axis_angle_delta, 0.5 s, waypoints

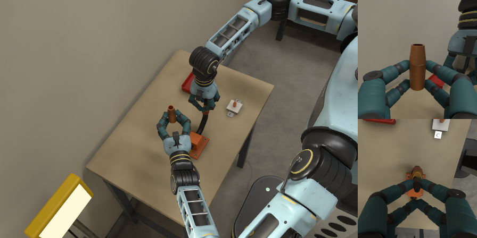R 454 12 987, 0 0 -100, -99 -11 0, 6, tips 19 -11 129, 19 11 130, -19 4 128, -19 -5 128. L 500 141 1047, 64 -77 0, -77 -64 0, 19, tips 18 18 130, 19 -17 130, -19 -18 130, -19 18 130. Base. Camera 162 584 1904, 31 -44 -84, -86 -50 -6

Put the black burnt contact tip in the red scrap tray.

right position: -1.5 -1.3 0.2; rotation: 0.01 0.00 1.00 69.5; gripper: 0.0; thumb: 0.0 2.4 -1.5; index: 0.0 -3.8 -2.9; middle: 0.0 -3.1 -2.5; ring: 0.0 3.0 -2.4
left position: -0.1 -0.1 0.0; rotation: 0.54 0.65 -0.53 0.6; gripper: 0.4; thumb: 0.0 -2.4 -1.1; index: -0.1 4.1 -2.8; middle: -0.1 4.1 -3.0; ring: -0.1 -4.0 -2.6
base: 0.0 0.0 0.0
